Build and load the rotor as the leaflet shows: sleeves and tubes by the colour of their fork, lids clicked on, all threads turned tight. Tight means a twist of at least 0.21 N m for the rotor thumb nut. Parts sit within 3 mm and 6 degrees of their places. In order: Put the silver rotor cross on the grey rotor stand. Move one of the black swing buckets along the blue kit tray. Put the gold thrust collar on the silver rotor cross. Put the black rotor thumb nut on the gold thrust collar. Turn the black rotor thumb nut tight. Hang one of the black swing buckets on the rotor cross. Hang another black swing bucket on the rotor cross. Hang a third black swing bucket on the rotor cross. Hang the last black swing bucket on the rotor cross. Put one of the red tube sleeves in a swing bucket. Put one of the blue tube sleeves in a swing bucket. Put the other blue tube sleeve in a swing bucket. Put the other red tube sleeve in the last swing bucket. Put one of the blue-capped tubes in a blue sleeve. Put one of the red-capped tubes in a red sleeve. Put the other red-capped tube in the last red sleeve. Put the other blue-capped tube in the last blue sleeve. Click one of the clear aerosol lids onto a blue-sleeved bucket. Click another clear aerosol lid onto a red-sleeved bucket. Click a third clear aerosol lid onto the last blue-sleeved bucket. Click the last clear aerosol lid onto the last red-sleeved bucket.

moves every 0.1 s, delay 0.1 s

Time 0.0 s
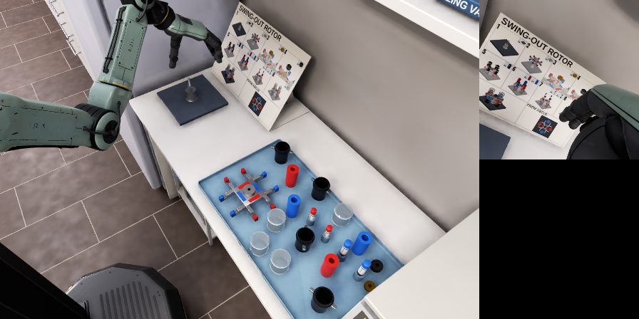C552 R464665479500600500593500537115t519487648i527625649m505626650r484626645e411653396

hold
B500500504
B500500516
B500500531
R498500501 B500500543
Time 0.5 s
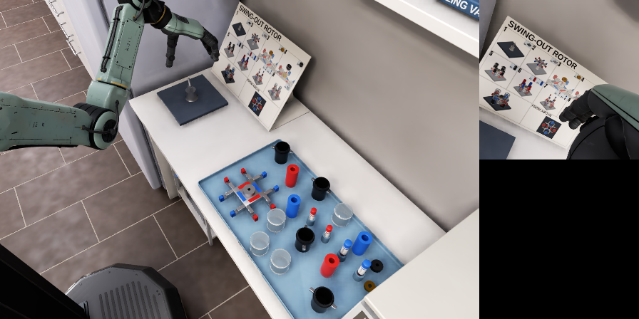C552 R457665484500600500591500541115t519487648i527625649m505626650r484626645e408653398

B500500549
B500500551
B500500548
B500500541
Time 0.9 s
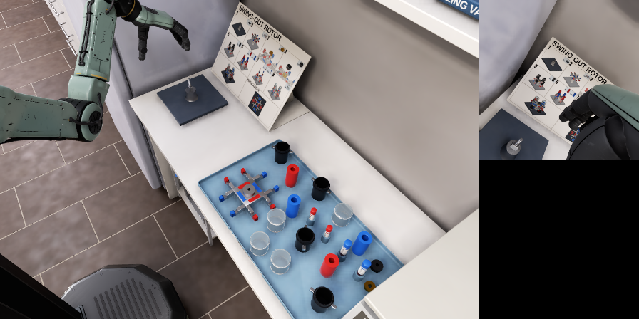C552 R431665495500600500584500554115t519487648i527625649m505626650r484626645e396653403

B500500529
B500500514
R502500499 B505500503
B516500499
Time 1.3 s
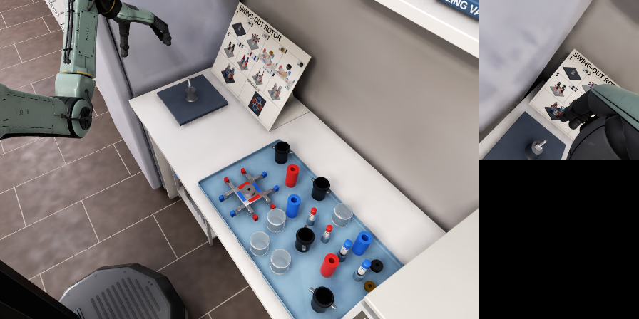C552 R422665499500600500581500559115t519487648i527625649m505626650r484626645e393653405

B529500499
B540500499
B547500499
B550500499
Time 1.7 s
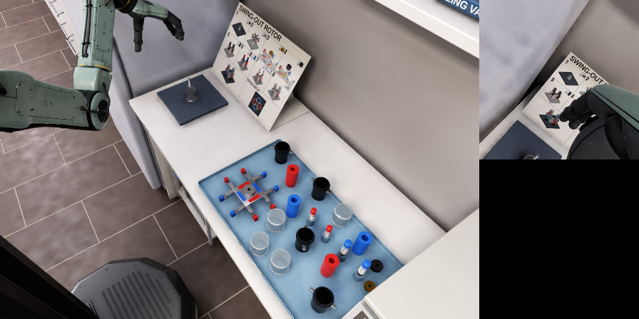C552 R436665509500600500581500559115t519487648i527625649m505626650r484626645e406653414

B548500500
B542500500
B532500500
B519500500
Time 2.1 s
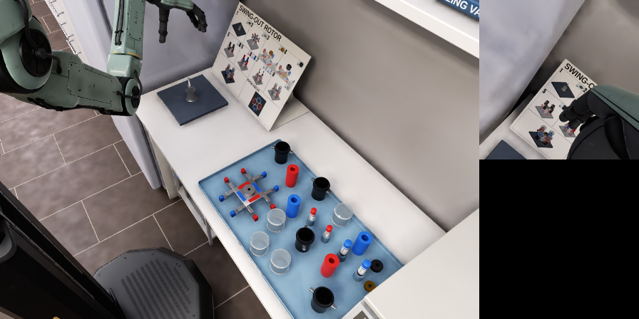C552 R452665520500600500581500559115t519487648i527625649m505626650r484626645e422653425

hold
hold
hold
hold
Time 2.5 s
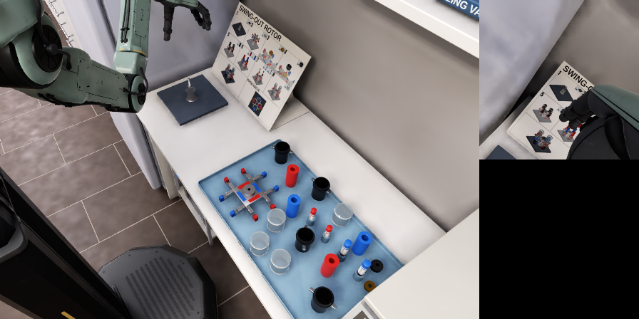C552 R452665520500600500581500559115t519487648i527625649m505626650r484626645e423653426

hold
hold
hold
hold
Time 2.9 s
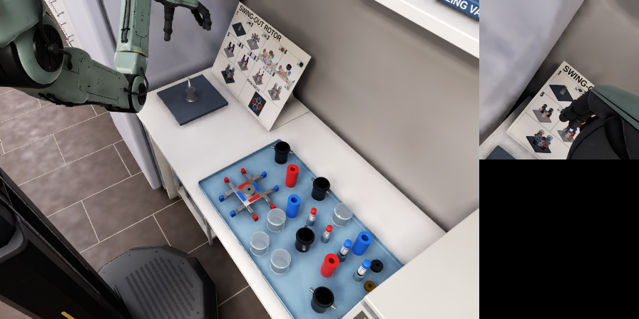C552 R453665520500600500581500559115t519487648i527625649m505626650r484626645e423653426

hold
hold
hold
Ri501500500r500496501
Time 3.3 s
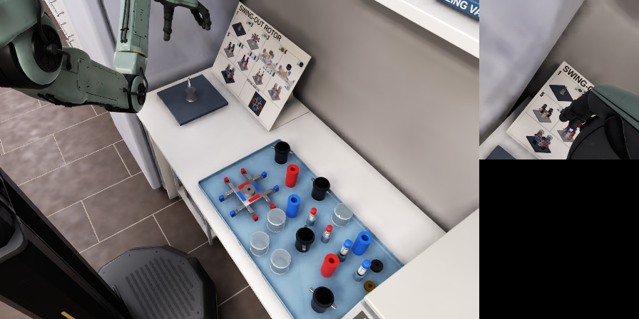C552 R453665520500600500581500559115t519487648i527625649m505626650r484626645e423653426

Ri502500500m501500500r499473499
Ri503500500m502500500r501433476
Rm503500500r503432446
Rr503460440
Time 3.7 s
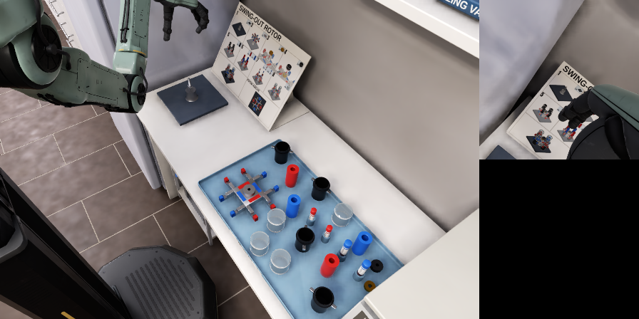C552 R453665520500600500581500559115t519487648i530625649m507626650r485558619e423653426

Rr502490462
Rr500501488
Rr500500496
R503502496500502500500t500502501i500495501m500498500
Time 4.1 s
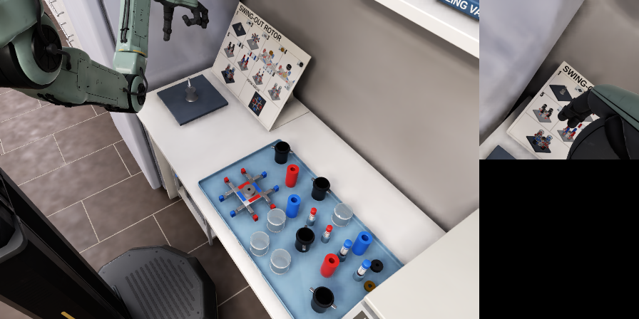C552 R453665520500600500581500559115t519487647i530625649m508626650r486549581e423653426

R513507485500508500500t500506501i500492501m500494500
R524512473500513500500t500509501i500490500m500491500
R532515463500518500500t500511501i500496500m500490500
R536518456500522500500i500496500m500495500
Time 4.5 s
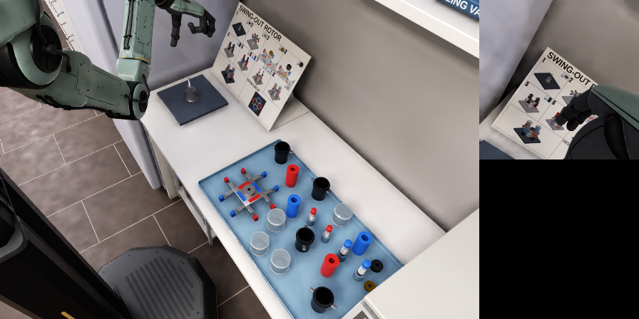C552 R460669512500600500589500546103t520493648i530614650m508618650r486548580e424656422

R535519454500522500500t500502501i500499500m500499500
R534519452499522500500t500506501i500491500m500494500r500500498
R533519450499522500500t500493498i500499500m500498500r501500500
R531519450499522499500t500496498m500499500
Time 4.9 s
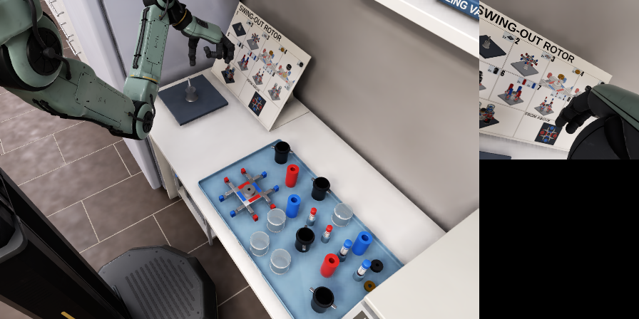C552 R478678488499600501600501510090t520501650i530609650m508611650r487548579e429664409

R529519449499522499500t500497498r500500501
R528519448499522500500t500503500
R526518447499521500500t500512502i500494501m500494500r499500499
R525518446499521500500t500501500i500501500m500501500r500500499
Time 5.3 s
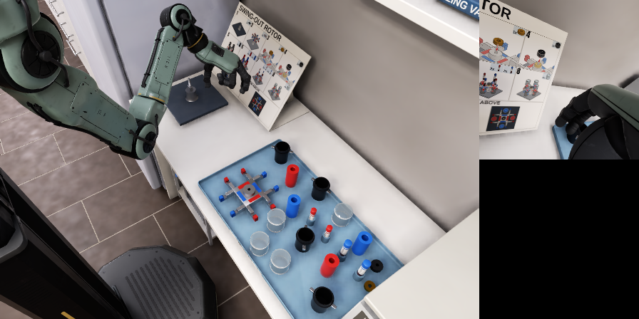C552 R489686468499600501598501480093t520499649i530611650m508612650r487548580e430668400

R523518445499521500500t500498499r500500501
R522518445499521499500t500496499i500503499m500503500r500500501
R521517444499520499500
R520517443499520500500
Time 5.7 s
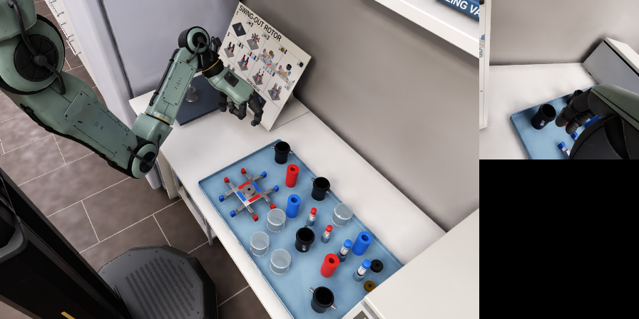C552 R501695440500600501585501447093t520500649i530612650m508612650r486548580e431672386

R518517444499520500500
R516517444499519500500
R515516446499518499500
R513514451499516499500
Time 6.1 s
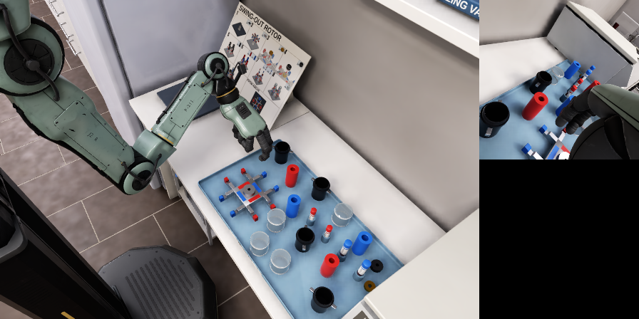C552 R508702416500600501566501425093t520500649i530612650m508612650r486548580e430674377

R509511461499512500500
R506507474499508500500
R503503488499504500500
R501501497
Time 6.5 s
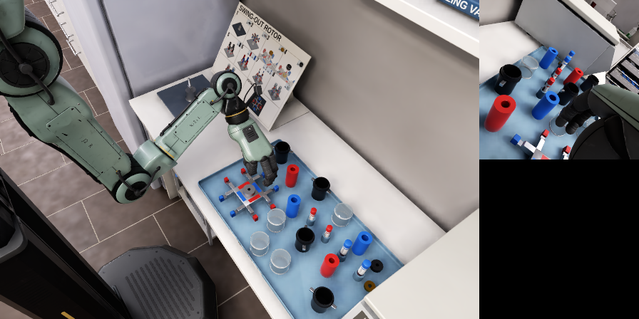C552 R511705403499600501555501416093t520500649i530612650m508612650r486548580e429675373

hold
hold
R494513495499500499500
R487527490
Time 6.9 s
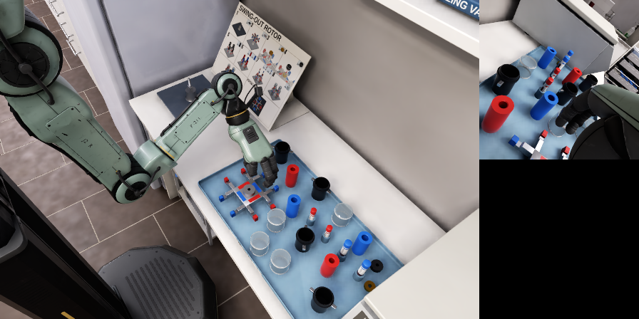C552 R511708402500600500555500416093t520500649i530612650m508612650r486548580e427675372

R485534489
R488535492
R493534496
R498530499
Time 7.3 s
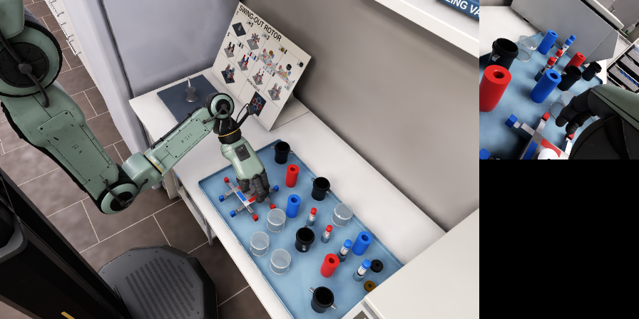C552 R505723399500600500555499416093t520500649i530612650m508612650r486548580e421676366

R500523500
R499517499
R499509499
hold
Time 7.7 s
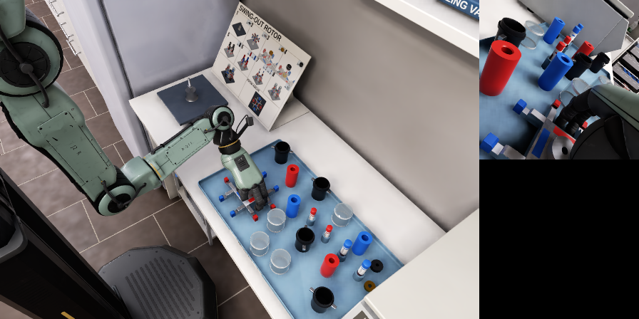C552 R505731398500600499555499416093t520500649i530612650m508612650r486548580e420676366

hold
Rt500503500i500496500m500496500
Rt500505500i500494500m500495500
Ri500494500m500495500
Rt500504500i500494500m500495500
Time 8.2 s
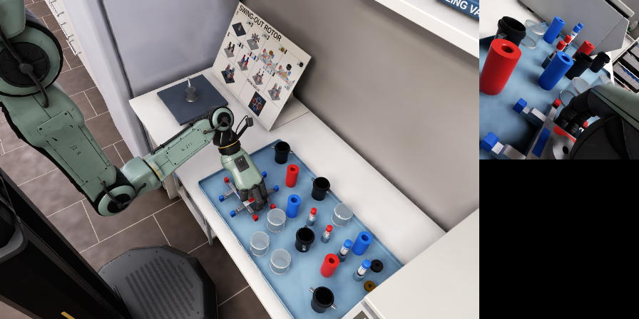C552 R505731398500600499555499416085t520503649i530607650m508608650r486548580e420676365

Rt500504500i500494500m500495500
Rt500504500i500494500m500495500
Rt500504500i500499500m500495500
Rt500504500m500495500
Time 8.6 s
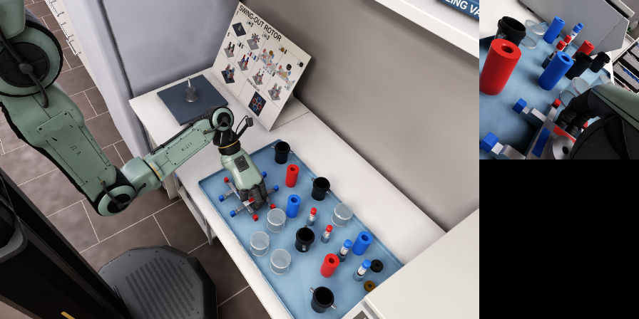C552 R505731398500600500555499416075t520508649i530602650m508602650r486548580e420676365

Rt500504500i500501500m500499500
Rt500505500i500496500m500498500r500500499
Rt500514500i500491500m500493499r500500497
Rt501524498i499486499m500488498r500500496
R499494503500498500500t501525497i499486499m500487497r500500496
R496483509500494500500t501526497i499485499m500486498r500500496
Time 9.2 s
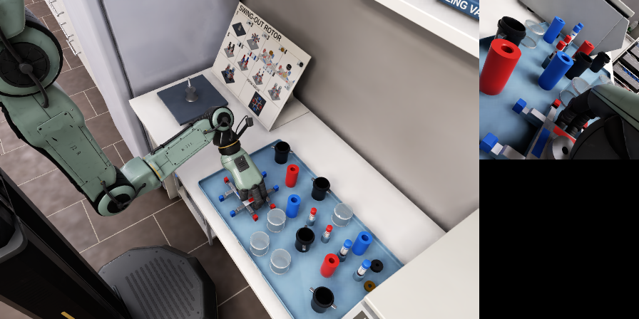C552 R505731398500600500555500417070t520511649i530600650m508601650r486548577e420676365

R492476518500487500500r500500497
R487477527500479500500t501526497r500501497
R485482532500474500500r500501497
R484487534500472500500
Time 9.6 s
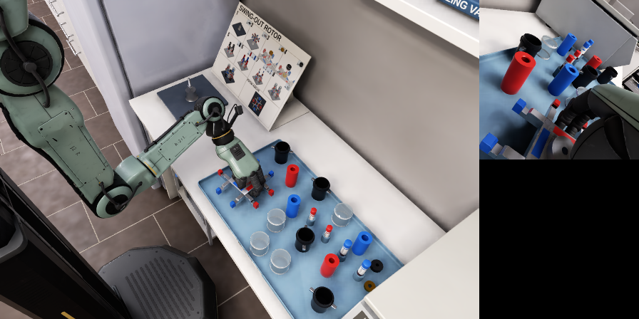C552 R502723406500600499571499429070t520511649i531600650m509600650r486549573e417676364

R484490535501472500500r500501497
R484490535501472500500
R484490535501472500500
R483490535501472500500t502527497r500501498
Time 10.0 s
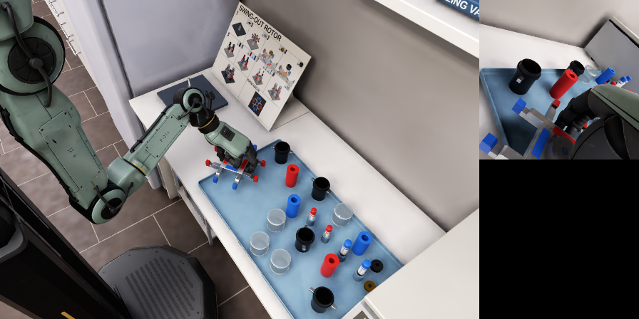C552 R494719421501600499594499465070t520511649i531600650m509600650r486550569e414676360

R483490535501472500500
R484490535501471501500
R485490535501471501500
R484490535501472500500
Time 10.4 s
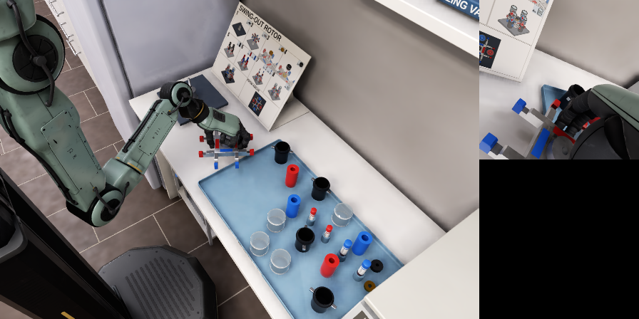C552 R486714439501600499599499514070t520511649i531600650m509600650r486551567e414676358

R484490535501472500500
R484490535501472501500
R484489535501472501500
R484489536501472500500
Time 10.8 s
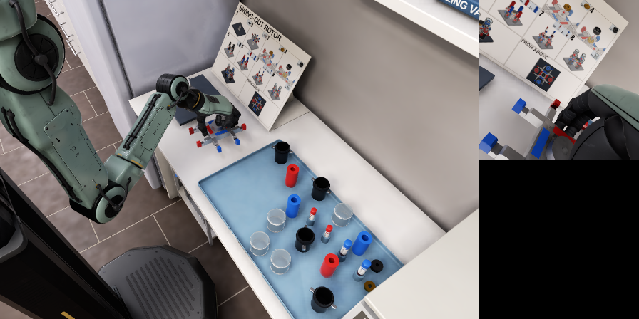C552 R478711454501600499584500554070t520511649i531600650m509600650r486551567e416676362

R485490536501472500500
R485489536501472501500
R484489535501472501500
R484489535501472501500
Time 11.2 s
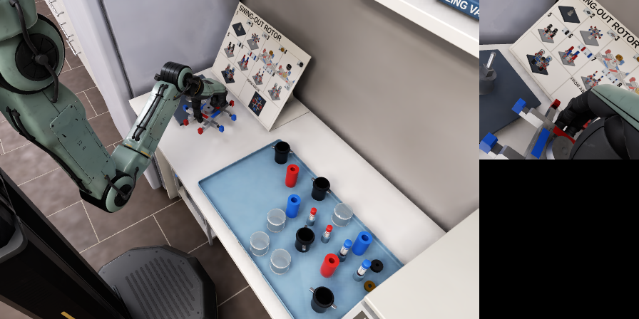C552 R471707470501600499553500585070t520511649i531600650m509600650r486551567e421676371

R485490535501472501500
R485489536501472501500
R485489536501472501500
R485489536501472501500
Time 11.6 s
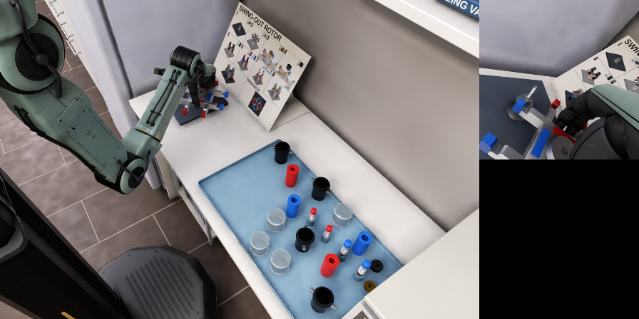C552 R463704486501600500512500599070t520511649i531600650m509600650r486551567e428673385

R484489535501472501500
R484489535501472501500
R485491534501473501500
R486494532501475501500
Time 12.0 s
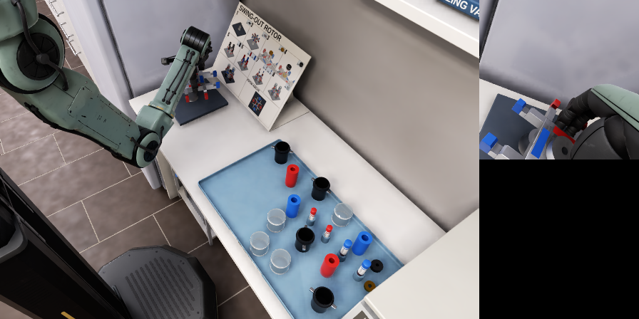C552 R457700499500600500474500597070t520511649i531600650m509600650r486551567e433668397

R489499526501480501500
R493507517500487501500
R496508508500493500500
R499503502
